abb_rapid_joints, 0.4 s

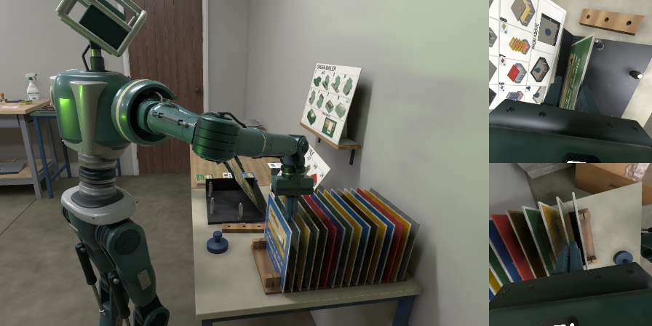R joints 83 104 -97 105 -99 83 133, 257 -576 206, -13 -12 -98, -76 65 2, 2. L joints 80 -3 -101 75 -111 48 -48, 475 -188 176, 25 -46 -85, -64 58 -50, 33. Torso joints 505. Base. Camera -432 -952 651, 73 59 -34, 64 -77 4
T_ROB_R: MoveAbsJ [82.5,104.2,-96.9,104.8,-98.7,83.4,132.8], vmax, fine, tool0;
T_ROB_R: g_MoveTo 2.1;
T_ROB_L: MoveAbsJ [79.7,-3.2,-101.2,75.0,-110.6,47.7,-48.0], vmax, fine, tool0;
T_ROB_L: g_MoveTo 33.0;
Set_torso [505.2];
Set_base [0.0,0.0,0.0];

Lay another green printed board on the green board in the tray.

T_ROB_R: MoveAbsJ [82.5,104.3,-97.0,104.8,-98.7,83.3,132.8], vmax, fine, tool0;
T_ROB_R: g_MoveTo 0.1;
T_ROB_L: MoveAbsJ [76.0,1.4,-105.2,82.9,-120.1,45.2,-40.0], vmax, fine, tool0;
T_ROB_L: g_MoveTo 61.0;
Set_base [-0.1,0.1,0.0];
